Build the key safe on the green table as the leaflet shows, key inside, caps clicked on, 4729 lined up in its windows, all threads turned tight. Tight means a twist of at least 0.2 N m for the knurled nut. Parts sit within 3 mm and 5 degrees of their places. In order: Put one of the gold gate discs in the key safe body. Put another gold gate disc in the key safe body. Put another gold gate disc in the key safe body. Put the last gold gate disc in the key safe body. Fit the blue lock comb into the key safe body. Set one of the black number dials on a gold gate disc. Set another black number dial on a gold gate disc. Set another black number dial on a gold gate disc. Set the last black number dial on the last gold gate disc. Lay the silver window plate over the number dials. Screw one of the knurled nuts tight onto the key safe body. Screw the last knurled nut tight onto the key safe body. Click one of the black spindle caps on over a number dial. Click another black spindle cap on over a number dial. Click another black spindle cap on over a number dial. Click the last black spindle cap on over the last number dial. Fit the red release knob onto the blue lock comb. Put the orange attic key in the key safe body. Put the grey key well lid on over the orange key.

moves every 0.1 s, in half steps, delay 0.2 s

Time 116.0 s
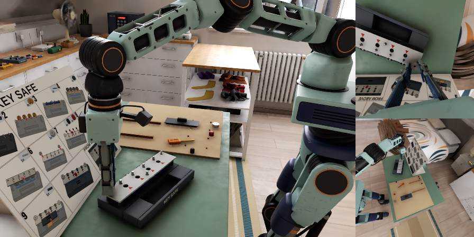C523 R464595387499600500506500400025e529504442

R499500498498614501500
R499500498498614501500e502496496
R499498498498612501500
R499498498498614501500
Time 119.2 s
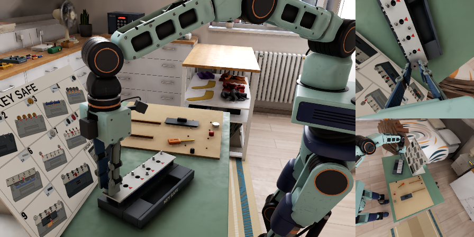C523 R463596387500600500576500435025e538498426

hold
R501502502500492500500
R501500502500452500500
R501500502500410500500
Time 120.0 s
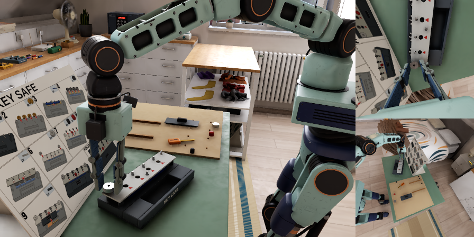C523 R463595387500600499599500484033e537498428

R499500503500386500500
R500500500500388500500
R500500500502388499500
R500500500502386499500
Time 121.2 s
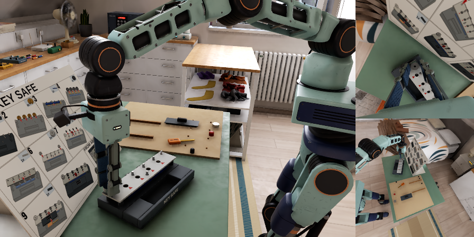C523 R463595387500600500427499569033e532500436

R500502500502386499500
R500500500502388499500
R500500500502388499500
R502500499499386498500
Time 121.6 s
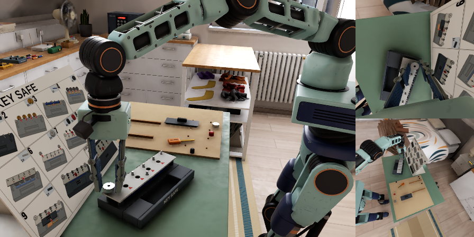C523 R463595387499600500400499491033e531501438

R500502500499386498500
R498500501500388500500
R500500500500388500500
R500500500500396500481
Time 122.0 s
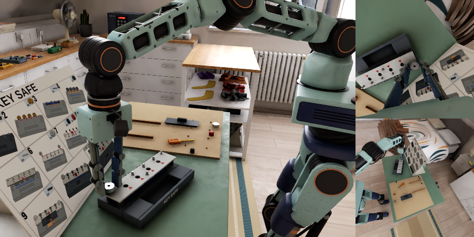C523 R463595387500600499441500419033e530503441

R500500500500434500500
hold
R502500499500496500500
hold
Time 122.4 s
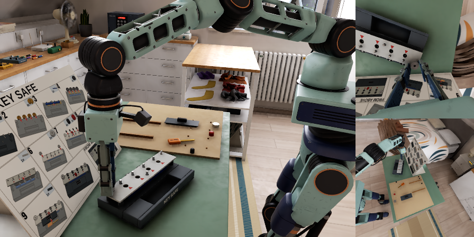C523 R463595387500600499507499400026e529504442

hold
R502500499500508500500
R502500499500548500500
R502500499500590500500e501500497
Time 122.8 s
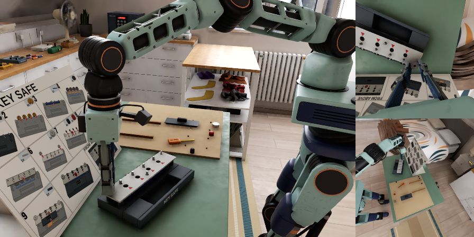C523 R463595387500600499508499400025e529503442

R502500499500610500500
R502500499500612500500
R501500497500614500500
R501500497500614500500
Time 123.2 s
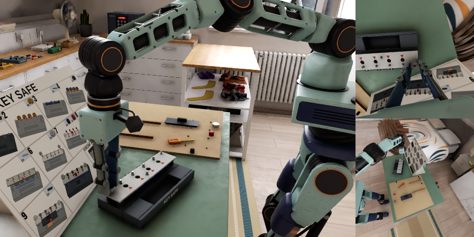C523 R463595387500600500455500411025e529503442

R501500497498612501500
R501500497498614501500
R501500497499612503500
R501500497499614503500
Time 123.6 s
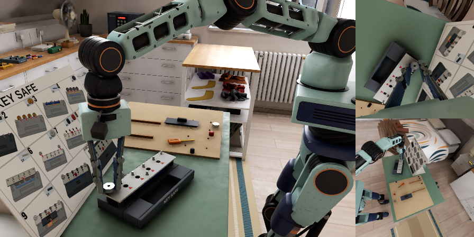C523 R463595387500600500403500475025e531502439

R499498496498614501500
R498498497498612501500
R498498497498612501500
R498498497498614501500
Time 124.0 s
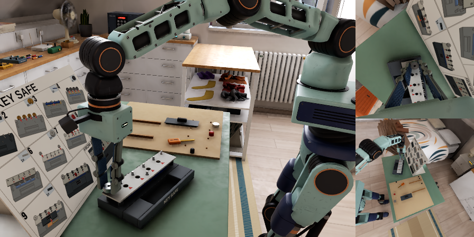C523 R464595387500600500417500556025e532500436

R498498497499614503500
R498498497499612503500
R498498497498612501500
R499498498498614501500
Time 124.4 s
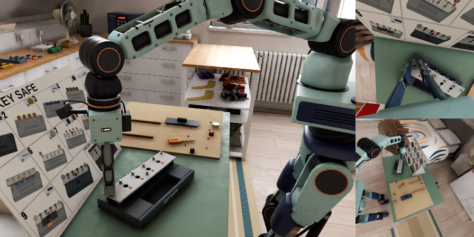C523 R464595387500600500486500599025e533499434

R499498498498614501500
R499498498498612501500
R499498498499614503500e503496491
R499498498499614503500
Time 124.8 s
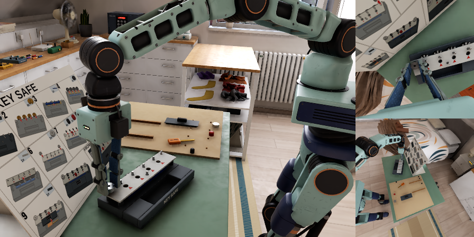C523 R464595387501600500565500576025e535499431

R499496498498614501500
R499496498498612501500
R501496497499612503500
R501496497501606502500
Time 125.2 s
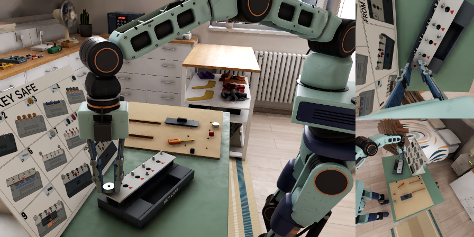C523 R463596387501600500600499501025e536499429

R501496497500566500500
hold
hold
hold
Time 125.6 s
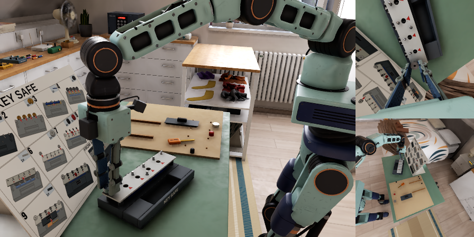C523 R463596387500600500577499436025e537499426

R501496497500500500510
R501496497500500500508
R502498499
hold
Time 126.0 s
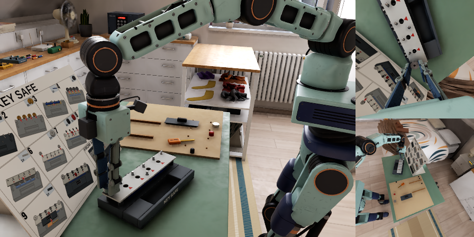C523 R463595387500600500576499435026e537499426

R501502502500474500500
R501500502500430500500
R498500501500398500500
R498500501500388500500
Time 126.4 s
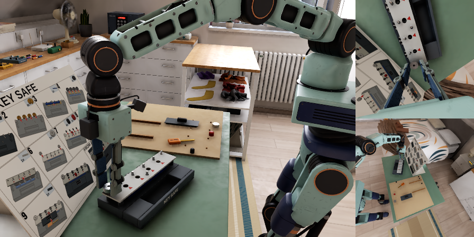C523 R464595387500600500584499446033e537499426

R498500501500388500500
R500500500500388500500
R500500500500386500500
R501500502500388500500
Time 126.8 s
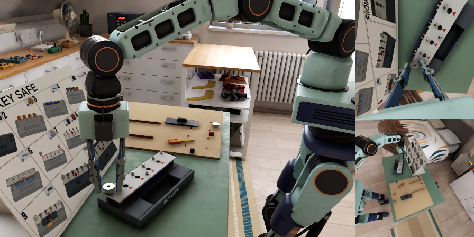C523 R463595387500600500596500527033e536499429

R500500500502388499500
R498500501502386499500
R500502500500386500500
R501502502500388500500
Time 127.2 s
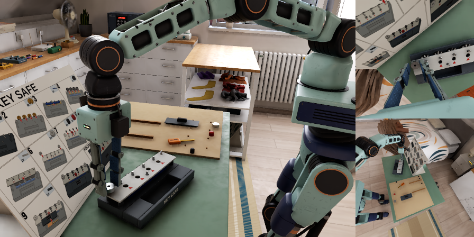C523 R463595387500600500553500585033e535499431

R501500502502388499500e492506520
R500500500502388499500
R498500501500388500500
R500500500500386500500
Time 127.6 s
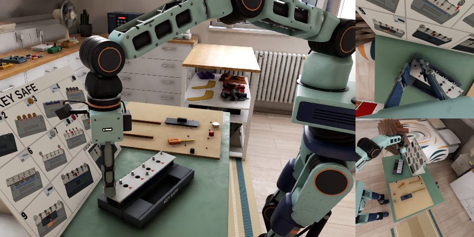C523 R464595387500600500462500592033e533500434

R500500500502388499500
R500502500502388499500
R500500500500388500500
R501500502500388500500
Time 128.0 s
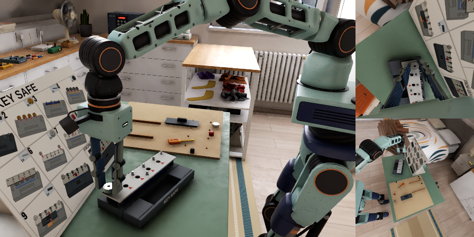C523 R463595387500600500405500533033e532501437

R500500500502388499500
R500502500502388499500
R500502500502386499500
R500500500500386500500
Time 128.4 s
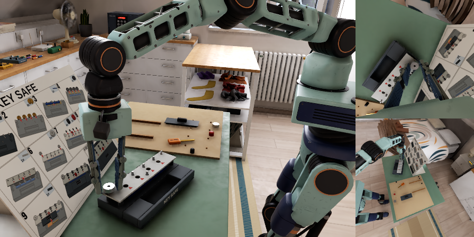C523 R463595387500600500413500451033e531502439

R500500500500388500500
R500500500500388500500
R500500500500412500481
R500500500500456500500
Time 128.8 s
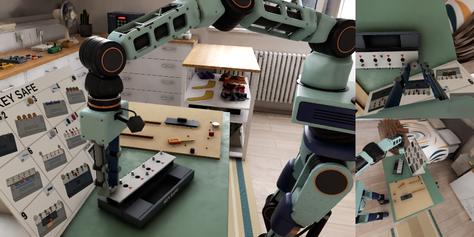C523 R464595387499600500479500402033e530503441

hold
hold
hold
hold
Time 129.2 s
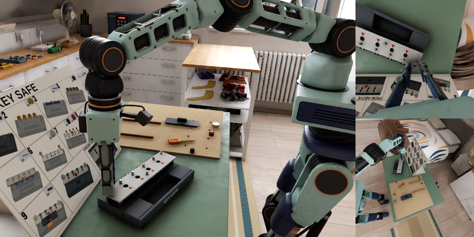C523 R463595387499600500509500400025e529503442

R500500500500526500500
R500500500500570500500
R500500500500602500500
R499500498500612500500e504502495
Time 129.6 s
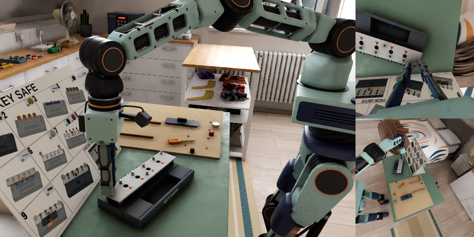C523 R463595387499600500494500400025e529503442

R499500498498612501500
R499500498498614501500
R499500498498614501500
R499498498498612501500
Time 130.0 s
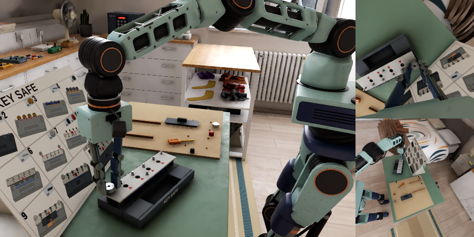C523 R463595387500600500422500437025e530503440

R499498498499612503500
R499498498499614503500
R499498498499612503500
R499498498499612503500
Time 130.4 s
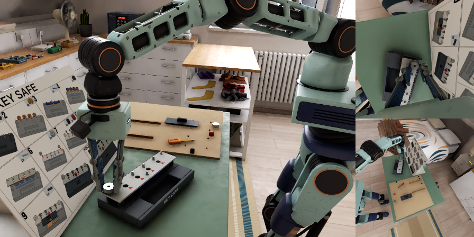C523 R464595387500600500401500517025e531502438

R499498498499612503500
R499498498499612503500
R499498498501614502500
R499498498500614500500
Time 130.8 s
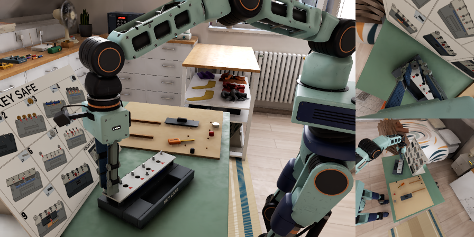C523 R464595387500600500447500585025e532500436

R499498498501614502500
R501498497499612503500
R501498497499612503500
R499498498498614501500
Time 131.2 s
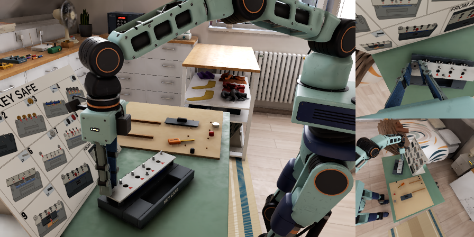C523 R464595387500600500528500596025e534500433

R499496498498612501500
R501496497498612501500
R501496497498612501500
R501496497498614501500
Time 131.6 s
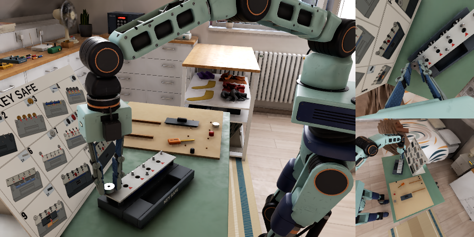C523 R463596387500600500586500551025e535499430

R501496497499612503500
R501496497499614503500e505494489
R501496497501588502500
R501496497500544500500
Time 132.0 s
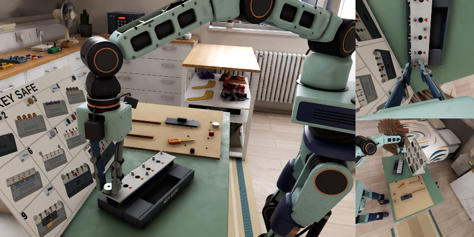C523 R463596387500600500592500461025e537499427

hold
hold
R501496497498498501510
R501496497498498501508
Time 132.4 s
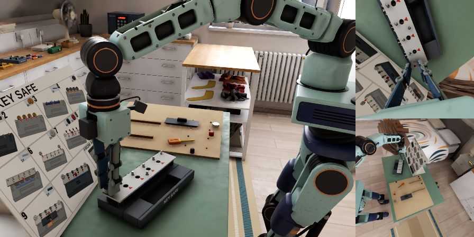C523 R463596387500600500576500435025e537499426

hold
hold
R501502502502492499500
R501502502502454499500
